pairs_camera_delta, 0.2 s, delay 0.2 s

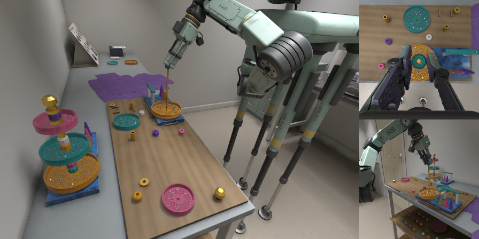R -41 -228 708, -53 80 27, -38 -52 77, 23. Base. Camera 450, 7 -84 -53

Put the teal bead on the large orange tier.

position x=-5 y=+55 z=+35 rotation rx=+0.1 ry=+0.0 rz=+0.0 grip=-11 | base forward=+0 left=+0 turn_left=+0.0
